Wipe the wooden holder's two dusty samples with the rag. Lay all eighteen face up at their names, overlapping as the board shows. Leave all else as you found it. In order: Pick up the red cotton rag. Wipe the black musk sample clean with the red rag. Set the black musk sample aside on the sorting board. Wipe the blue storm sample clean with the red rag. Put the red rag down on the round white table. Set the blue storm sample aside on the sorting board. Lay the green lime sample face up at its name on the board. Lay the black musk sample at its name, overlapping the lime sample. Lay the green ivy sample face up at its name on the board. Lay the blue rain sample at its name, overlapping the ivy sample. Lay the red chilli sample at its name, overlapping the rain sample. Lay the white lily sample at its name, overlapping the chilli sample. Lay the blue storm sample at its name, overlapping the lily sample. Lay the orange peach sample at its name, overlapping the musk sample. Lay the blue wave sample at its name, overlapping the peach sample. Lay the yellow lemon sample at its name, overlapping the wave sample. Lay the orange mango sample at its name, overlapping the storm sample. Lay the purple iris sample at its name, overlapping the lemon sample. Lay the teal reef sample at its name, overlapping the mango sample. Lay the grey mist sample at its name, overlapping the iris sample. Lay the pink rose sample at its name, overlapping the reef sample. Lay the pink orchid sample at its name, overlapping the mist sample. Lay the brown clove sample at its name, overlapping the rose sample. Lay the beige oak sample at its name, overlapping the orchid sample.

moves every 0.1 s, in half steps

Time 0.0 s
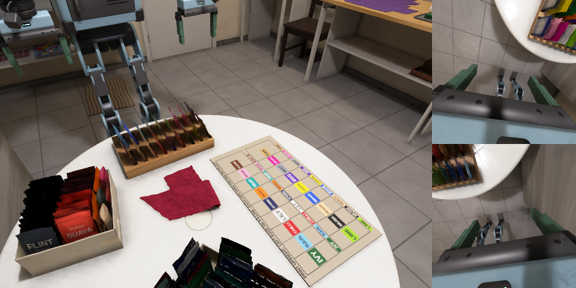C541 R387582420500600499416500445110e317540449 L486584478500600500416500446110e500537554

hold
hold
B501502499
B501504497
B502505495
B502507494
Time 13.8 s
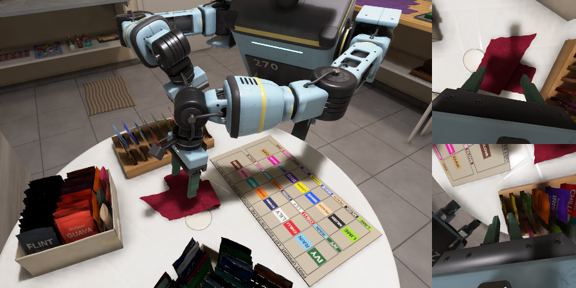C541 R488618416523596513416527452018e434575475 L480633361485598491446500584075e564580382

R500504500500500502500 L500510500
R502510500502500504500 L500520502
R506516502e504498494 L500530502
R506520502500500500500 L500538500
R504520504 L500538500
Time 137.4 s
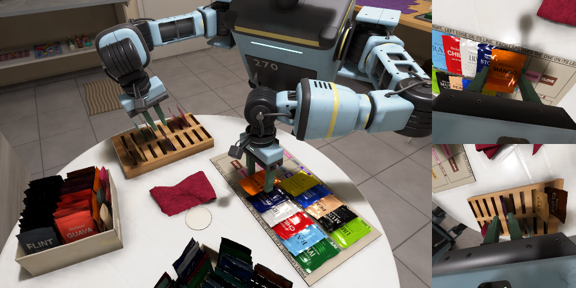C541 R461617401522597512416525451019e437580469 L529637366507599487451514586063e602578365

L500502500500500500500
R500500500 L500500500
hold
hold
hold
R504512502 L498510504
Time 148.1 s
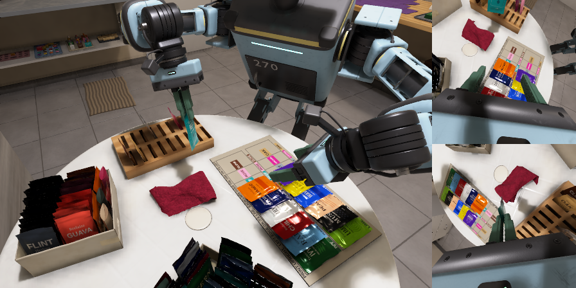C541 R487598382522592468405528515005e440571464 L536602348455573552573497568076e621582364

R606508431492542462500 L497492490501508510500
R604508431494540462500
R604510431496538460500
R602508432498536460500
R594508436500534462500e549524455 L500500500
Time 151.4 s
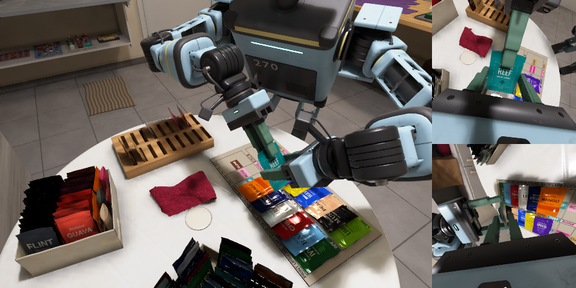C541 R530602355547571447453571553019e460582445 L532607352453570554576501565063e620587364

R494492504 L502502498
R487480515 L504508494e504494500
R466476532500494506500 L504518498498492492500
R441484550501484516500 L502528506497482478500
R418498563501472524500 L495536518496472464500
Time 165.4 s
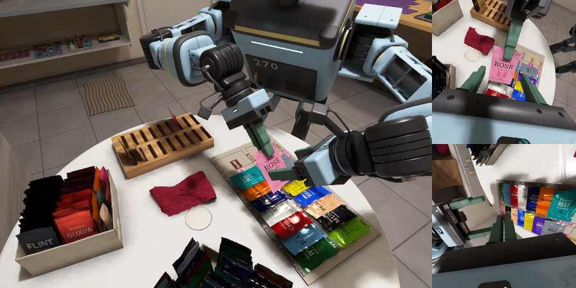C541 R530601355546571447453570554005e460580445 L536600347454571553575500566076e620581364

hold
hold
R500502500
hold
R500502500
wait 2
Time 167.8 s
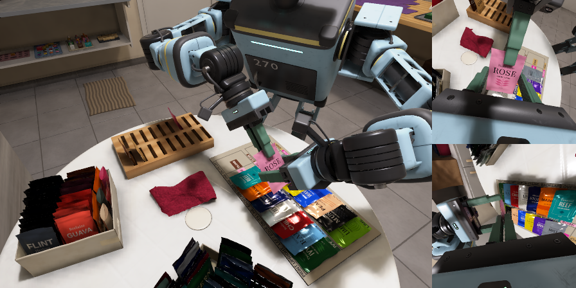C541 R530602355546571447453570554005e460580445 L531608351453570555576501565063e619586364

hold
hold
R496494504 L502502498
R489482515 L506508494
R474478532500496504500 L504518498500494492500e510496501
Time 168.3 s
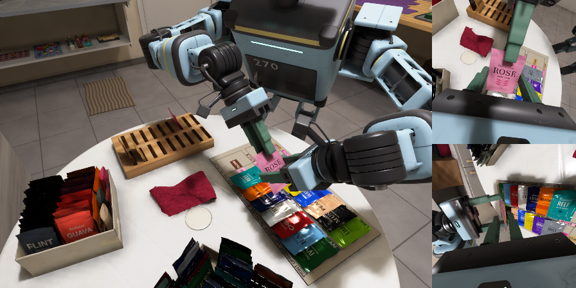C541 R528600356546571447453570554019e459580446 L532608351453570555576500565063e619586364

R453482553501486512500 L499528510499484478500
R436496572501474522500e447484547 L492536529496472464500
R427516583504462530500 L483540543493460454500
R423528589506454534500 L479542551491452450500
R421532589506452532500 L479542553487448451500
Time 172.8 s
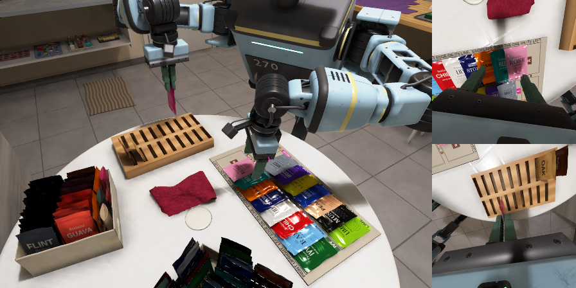C541 R469600424497600495411495455005e429566489 L525626372488599511494488599076e608574364

R569482418479544483500e522488439 L524440440523564541500
R582498405480550471500e526504436 L526440438519562545500
R586502401482550467500e528514434 L526438438515560547500
R586504401484550465500e532528430 L526438440511558551500
R584506403486550463500e534530434 L525442444507552552500
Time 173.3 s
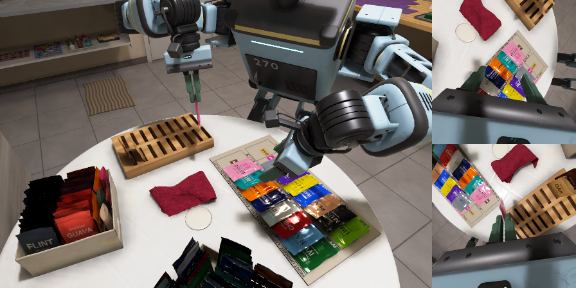C541 R490597399514596475401514498005e437567471 L532609356463584541555484582076e621579364

R584510401488550461500e538530436 L521454453505540544500
R584508401489548459500e540528439 L514460463504530534500
R584512403491546456500e543530443 L509480479501518520500
R584512403493546456500 L504494492501506510500
R582510407495542456500
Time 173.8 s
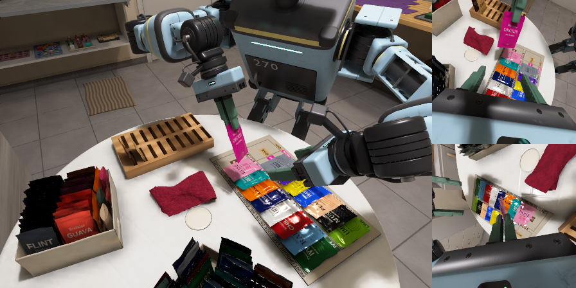C541 R514600373534584457423551538005e449574454 L536601347454571554575500566076e620581364

R577512411497538456500 L500500500500500500500
R562510426498532462500
R545506447498522472500e532518474
R524502468499512484500
R509502485500506492500
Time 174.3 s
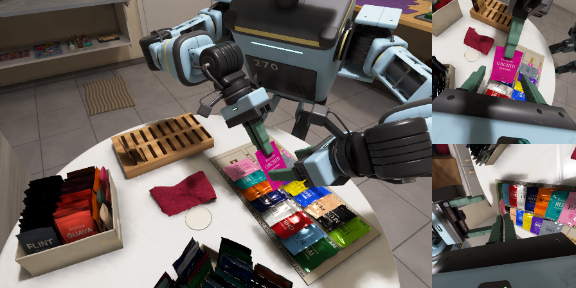C541 R529601356546572447452570553005e460581445 L536601347454570554575499566076e620581364

hold
hold
hold
hold
L495516508
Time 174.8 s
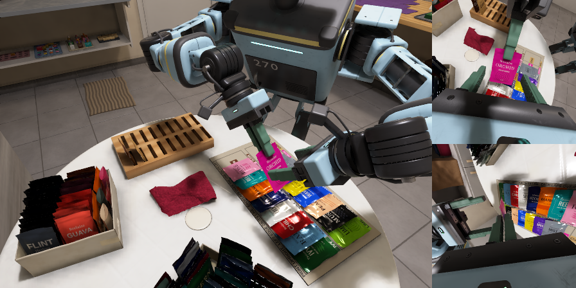C541 R530601355546571447454571554005e460582445 L536601347454571554575500566076e620581364

L491530519500502502500
L487530521
L487524517
L489516513
L494510506
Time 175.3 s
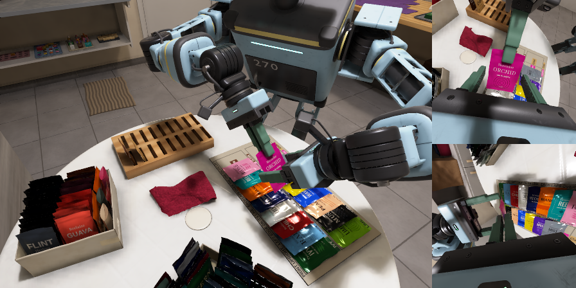C541 R530602355546571447454571553005e460582445 L532607352454570554576500565076e621585364

L498504504
hold
hold
L500500498500500500484
hold
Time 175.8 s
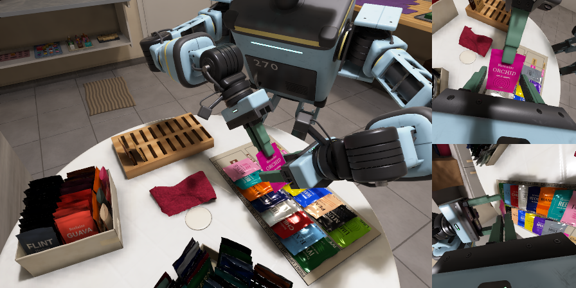C541 R530602355546571447454571553005e460582445 L532608352454570554576500565071e621585364

hold
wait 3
R500500500500500500514
hold
hold
hold
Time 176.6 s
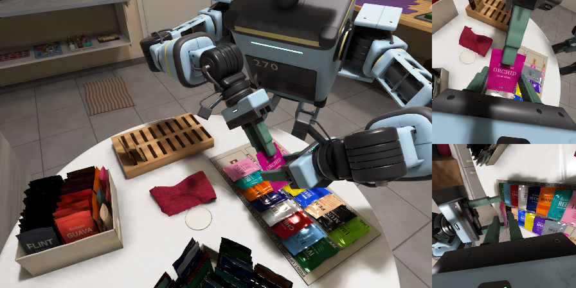C541 R530602355546571447454571553019e460582445 L532608352454570554576500565063e621585364

R496494504 L502502498
R487480515 L504508496
R466476526498494504500 L508518502500494492500
R434484536499484512500 L513528517499482478500
R410498540497474520500 L512536539496470466500
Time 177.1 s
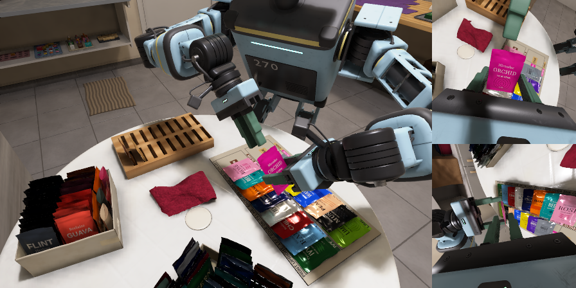C541 R524598359546572448450570551019e454580450 L534611352455572552574497568063e623586364

R394514541496466526500 L514542559493460454500e532480502
R386526539496460528500 L514542569491452450500e526472502
R384530537498458528500 L512540569489448453500e512474501
R386530537498456526500 L512540571487446455500e494476498
R386530537497456524500 L514540569483444459500e482478497
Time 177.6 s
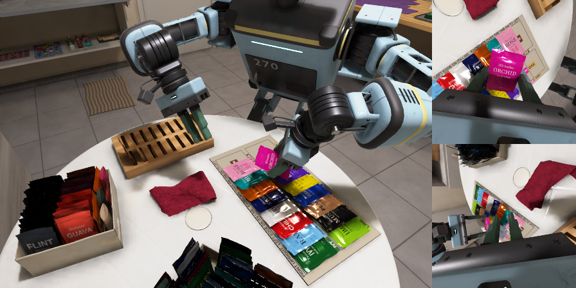C541 R491604371543582462418553523019e443582461 L537623371474593527528480594063e628580365

R384528537497456524500 L514540571482442461500e468478496
R386526537497456522500 L514538571480442465500
R386526537497454522500 L514536567476442469500
R386528537497452520500e489492515 L512534565474442474500
R386528535499452518500e495488510 L511528555477450479500
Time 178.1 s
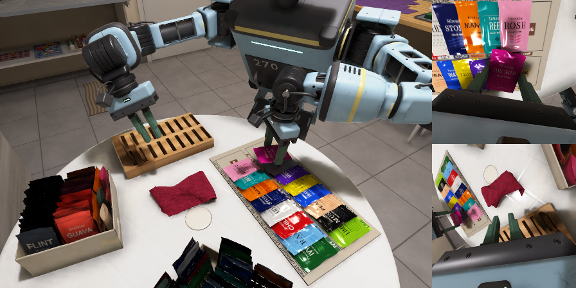C541 R462611380539589476408537488019e438582468 L541632388495600501476498597063e614575364

R388526535499454516500 L509522544479462485500
R406522530499460512500 L506514528485474491500
R427518525501468510500 L503506514494486496500
R453512515500478508500 L502502506
R476506505500488504500
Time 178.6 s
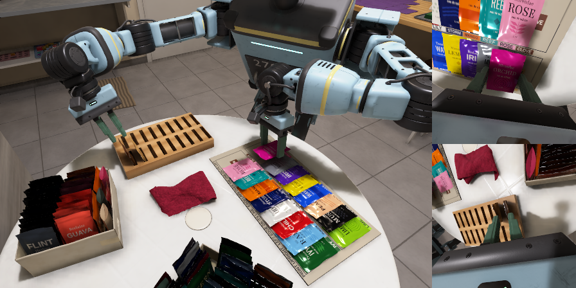C541 R436617388535593489416526453019e438580467 L542637397507599487452515586063e604575364

R490502501
hold
R500500500
hold
hold
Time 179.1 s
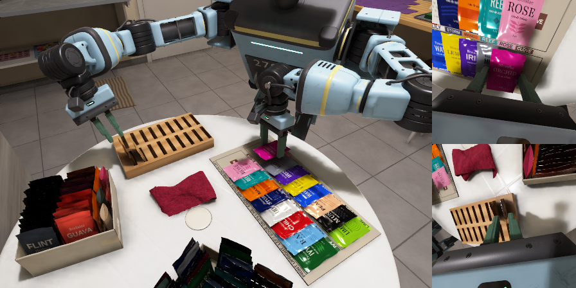C541 R434617388534593490416526452019e439580466 L542637397507599487452514586063e605575364

R504510500 L498510500500498500500
R508522500500500502500 L496520502
R510530499 L498524502
R512532497 L500524498
R510528497 L502518498
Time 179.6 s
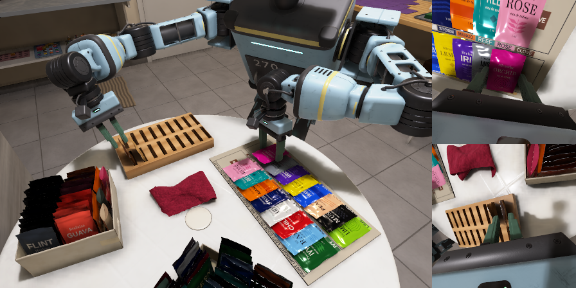C541 R436622388534594490416525452019e438583467 L542641397507599487451514586063e604578364

R508522498498500500487 L502510498500500500510e502500500
R504514500 L500502500500500500509e500494500
hold
hold
R502500500 L500498498
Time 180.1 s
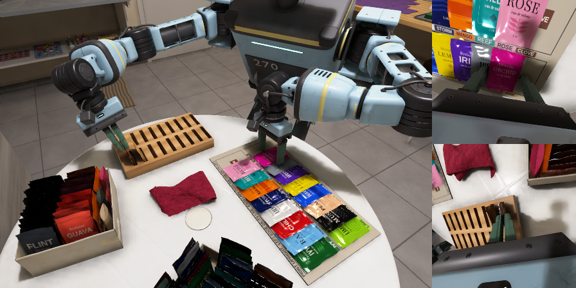C541 R438626388533594489416524452005e438585468 L542643397507599488451514586072e604577364

R500482498498500506500 L500484496502502500500
R500456498493500514500 L497466488506510502504
R498422498487500523500e484458527 L494452464515528511500
R498402498484500529500e484446529 L490444440525546518500
R508402494484504527500e489452525 L492442428528556524500
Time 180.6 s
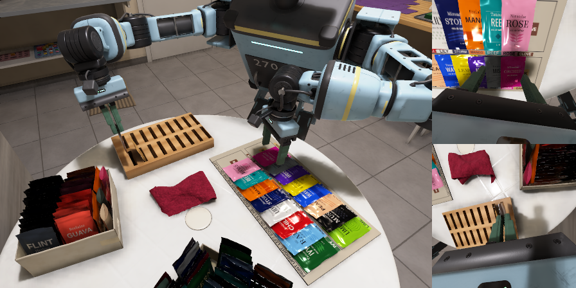C541 R438608387515597479413503451005e435577473 L541631388496600501474498597076e614574364

R517414491483510521500e493462516 L489444427526560528500
R545444481486522507500e500482504 L487446425524560533500
R574474471488534493500e504496496 L487444423522562537500e536532504
R598496464487540483500 L489442421519562541500
R606506461489544477500 L491442420515560545500
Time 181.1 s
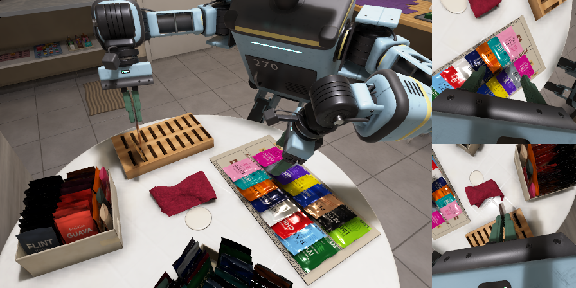C541 R456598381509593464403500477005e435572473 L538615366472591531535480591076e628580365

R610506459488548471500 L489438421511556549500
R612506459488548469500 L489442423509554552500
R612506459488546469500e520514469 L490450432507544548500
R610506459490544467500e526512462 L493460446504532538500e470494498
R610506461492544464500e531516458 L496474466501520524500e480490499
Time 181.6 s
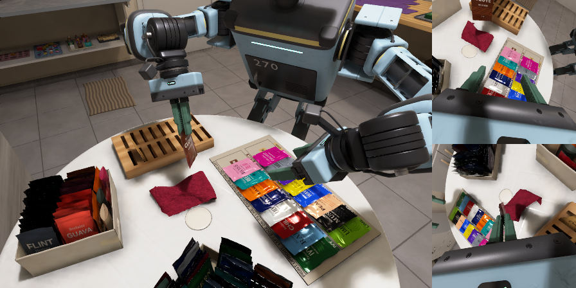C541 R487600370516585449406529518005e441577463 L536601348455572552573497568076e622582364

R612506461492544464500e535520456 L497486484499510512500
R612506461492542464500e541522453 L498498496498504504500
R610506461492542462500e545522453
R606504461492540460500
R602506464494536462500
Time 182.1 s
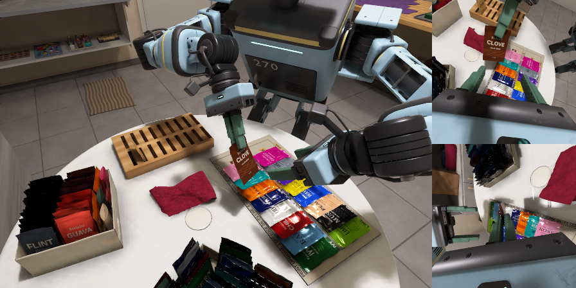C541 R517601359522574436436560547005e453583450 L536600347454571553576500565076e620581364

R586504471496528468500
R563502478496520474500
R537500486497514484500 L500500500
R516500493500506492500
R506500498500502498500
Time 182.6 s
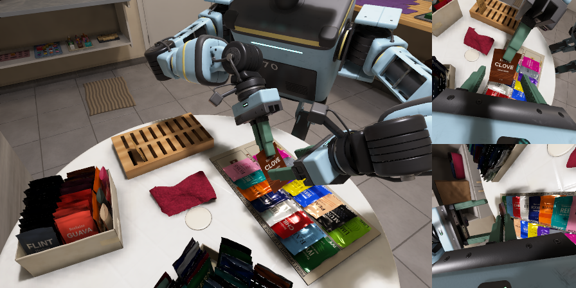C541 R530602355525568431454571553005e463588444 L536600347454571553576500565076e620581364

hold
hold
L494514506502500502500
L487530515502500504500
L485532519
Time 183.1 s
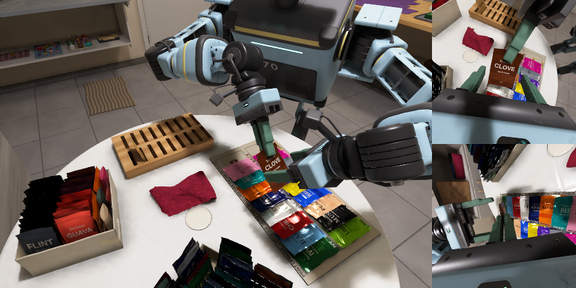C541 R530602355525568431454571553005e463588444 L534604349453570554576500566076e620584364

L485524517
L489516513
L493508508502500500500
hold
hold
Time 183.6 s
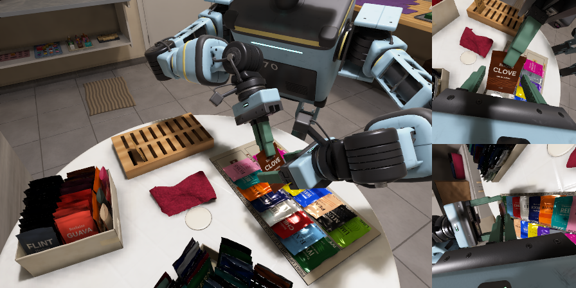C541 R530602355525568431454571553005e463588444 L532608352453569555576500566076e620586364

L500500500500500500484
hold
hold
hold
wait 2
R500500500500500500514
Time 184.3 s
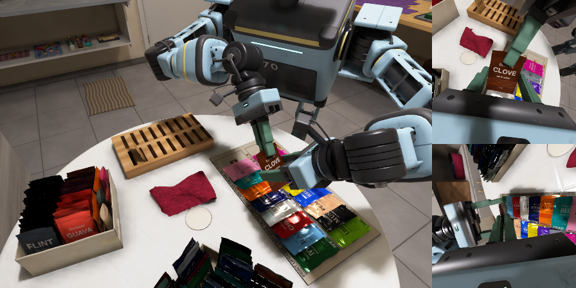C541 R530602355525568431454571553005e463588444 L532608352453569555576500566063e620586364

hold
hold
hold
R496494506 L502504498
R489482515e485486509 L506508494
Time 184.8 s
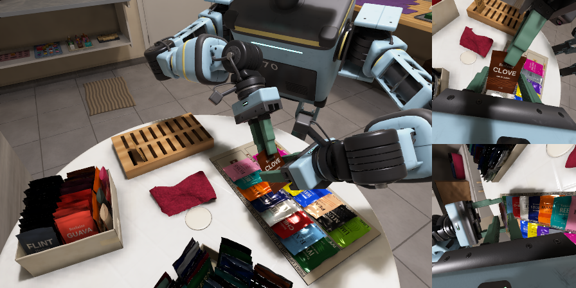C541 R529601356525568431454571553019e462588444 L532608351453569555576500565063e620586364

R467478524502494504500e469480520 L504518500500494492500
R442484536507484514500e456476531 L497528516497484480500
R418498541511472523500 L486536537496472466500
R402514542516462531500 L477540554493460454500e496478498
R394526541520454533500 L472542562491452450500e484470497
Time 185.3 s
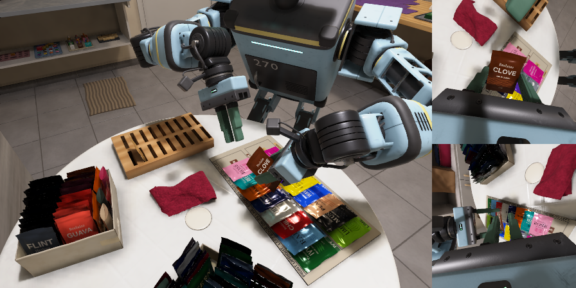C541 R509600366525579444429554545019e451582453 L529617360463584541554484583063e621584364

R392530541520450531500 L470540564489448451500
R392532541520448529500 L472540564487446455500
R392530541520446525500 L472538566483444459500
R394528541521444521500 L472538566482442461500
R392528541521444519500 L472538564478440463500
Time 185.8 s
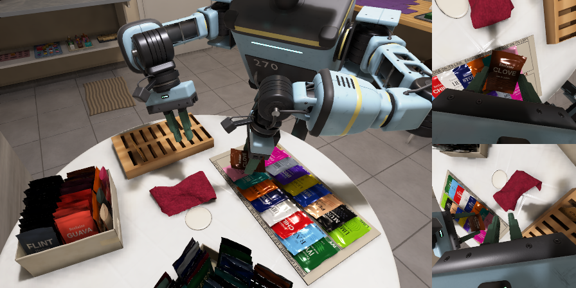C541 R479608377525593474405528510019e443581461 L521628378486598513498487599063e608577364

R390528541519442517500 L472538562476440469500e411474516
R390528541519442513500 L474534560474442474500e405474524
R394526541519444509500 L477528552475450480500e412482527
R400522538518444505500 L482522541479460487500e433490524
R416520531516452503500 L489514525488474493500
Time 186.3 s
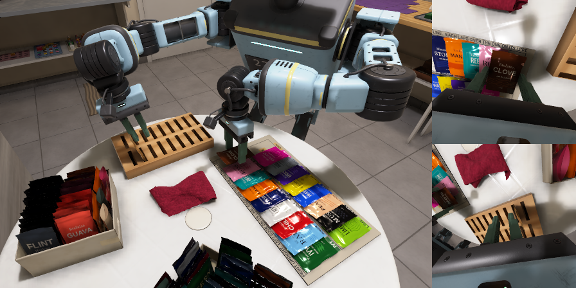C541 R452615387523597501408523468019e443579461 L515636391504599490456511589063e585572370

R435516524514462501500 L495506512494488496500
R457510517508476502500 L498502504498496498500
R478504507504488502500 L500500502
hold
hold
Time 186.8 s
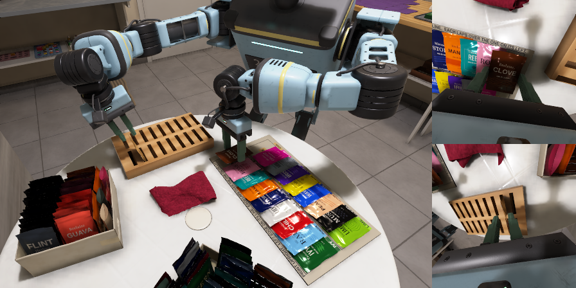C541 R442617390522597513416525452019e446577458 L514636393507599487451514586063e581572371

hold
R500500500
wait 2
R502512502 L500512502
R504522504 L500524504
R506530504 L500528502
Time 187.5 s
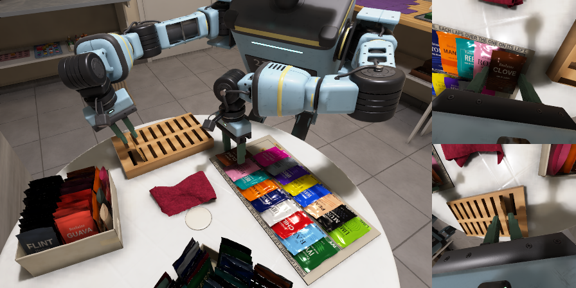C541 R443620391521597513416525452019e445579459 L514640393507599488451514586063e581573371

R506532504 L502524498
R506530504e493508510 L502516498
R506522504500500498487e494506506 L500508498500500500510
R504512502 L500504500500500500509
R500506500
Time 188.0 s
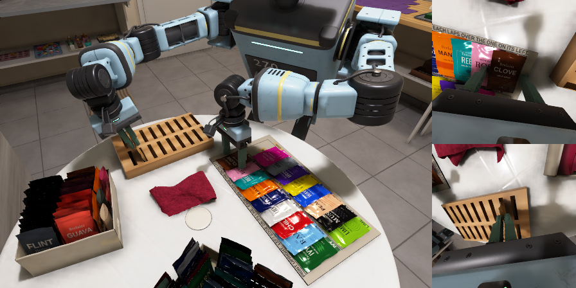C541 R444626391522597513416525452005e443582460 L514643393506599488451514586072e581575371

hold
R500498500500500502500 L500500500
R500480500496500508500 L502484498502502500500
R498454500491500515500 L505466490506508502504
R498418498485500523500 L514450467515528509500
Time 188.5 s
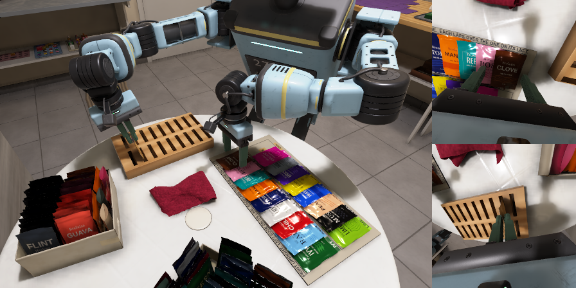C541 R444619392514599508414516451005e442580462 L515638391505599491456510589076e583574370

R500394496482500529500 L527444446525548518500
R511396491482506529500 L534440432530560526500e610498469
R529416484481514519500e501454510 L533442426528564530500e605508478
R562452472480530501500 L532440426524564535500e595516488
R594484458481544483500 L534440428522564539500e578518493
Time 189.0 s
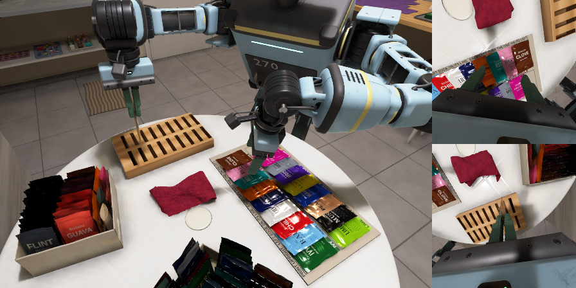C541 R454598387499599489406495466005e440568465 L524621372480596520513482598076e610575364

R613504451482550473500 L535440424519562543500e568522498
R615508451482550467500 L533440424515560547500e550522501
R617504451484550465500 L533438426511558551500
R617510451488550463500 L532444432509552552500
R617508449488550461500 L526452442507542544500
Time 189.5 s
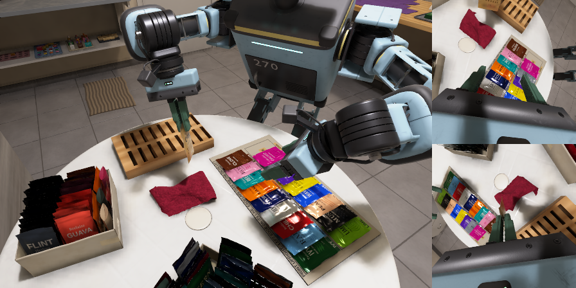C541 R486600373521593470404525511005e446575457 L534605352458577548567491574076e621581364

R615506451489550459500 L519464457502530534500
R615504453493548456500e530528470 L511478477499516522500
R615504451495546454500e534530470 L504490492501506510500
R613504453497542454500e538532468 L502498496500502502500
R603504456499538456500
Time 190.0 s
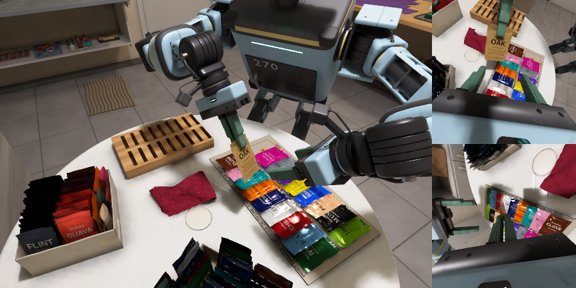C541 R518601360540578453435561545005e455583449 L536601347453570553575500566076e621582364

R584504463500530464500
R562502472500522472500
R535502486499512484500
R514500493500506494500
R504500498500502498500
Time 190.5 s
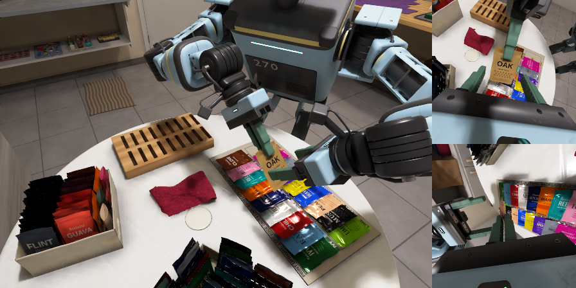C541 R530601355546571447454571554005e462589444 L536601347453571553575500566076e620582364

hold
hold
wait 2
L493512510500502500500
L487526519502502502500
L485528521
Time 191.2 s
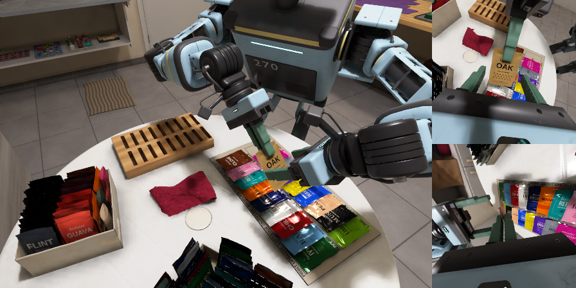C541 R530601355547571447454571553005e462589444 L534603350454570554576500565076e620584364

L485522517500500500500
L489516513e500500500
L495510508
hold
hold
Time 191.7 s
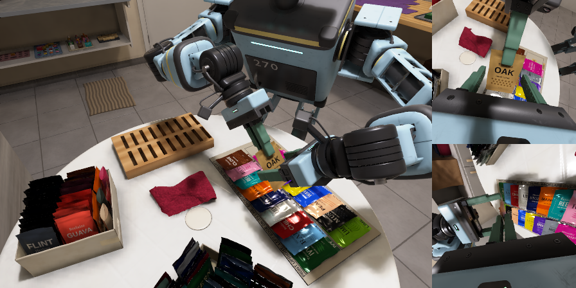C541 R530601355546571447454571553005e462589444 L532607353454570554576500565076e621585364

hold
L500500500500500500484
hold
hold
L500500500
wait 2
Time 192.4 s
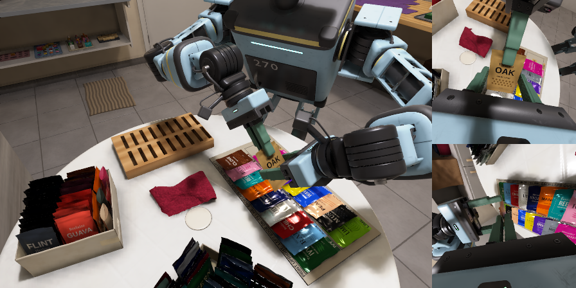C541 R530601355547571447454571553005e462589444 L532607352454570554576500565063e621585364

R500500500500500500514
hold
hold
hold
R498498502
R491486511 L502506496
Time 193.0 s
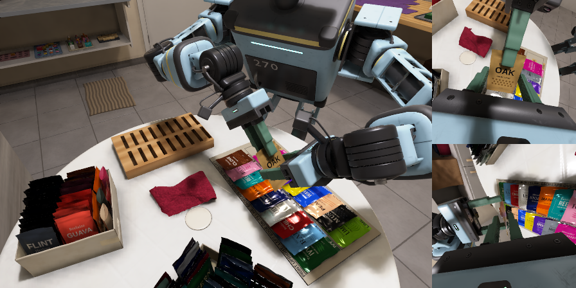C541 R530601356547571447454571553019e462589444 L532607352454570554576500565063e621585364

R477474521500500502540 L506512496500498498500
R450470537504496506540 L509524513499490486500
R423474551511492511540e454468533 L510534535496478472500
R401482556517488519536 L510540560493466458500
R393492557521486521500 L509540578493456452500
